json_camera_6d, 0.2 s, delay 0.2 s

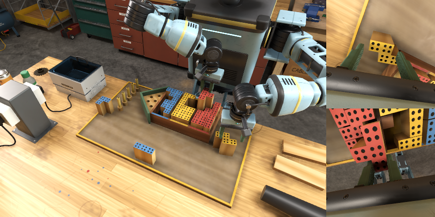R 196 -80 987, 2 70 72, -89 -32 33, 26. L 265 109 843, 1 70 71, -98 -15 16, 69. Base. Camera 800, -2 -71 -71
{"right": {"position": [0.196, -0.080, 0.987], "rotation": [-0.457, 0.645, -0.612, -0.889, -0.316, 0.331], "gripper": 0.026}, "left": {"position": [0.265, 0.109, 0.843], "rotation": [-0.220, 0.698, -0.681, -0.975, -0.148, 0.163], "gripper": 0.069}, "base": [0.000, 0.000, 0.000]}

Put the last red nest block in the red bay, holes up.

{"right": {"position": [0.197, -0.077, 0.986], "rotation": [-0.456, 0.644, -0.614, -0.890, -0.315, 0.331], "gripper": 0.015}, "left": {"position": [0.265, 0.109, 0.843], "rotation": [-0.220, 0.698, -0.682, -0.975, -0.148, 0.163], "gripper": 0.069}, "base": [0.000, 0.000, 0.000]}
